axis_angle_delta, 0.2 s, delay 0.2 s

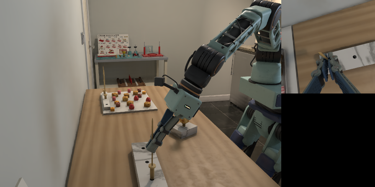R 672 425 151, 53 -1 -85, -1 -100 0, 3. Base. Camera 796 1021 504, -14 -94 -31, -99 15 -1

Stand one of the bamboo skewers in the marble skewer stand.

position: 0.0 0.0 -1.1; gripper: 0.0
base: 0.0 0.0 0.0
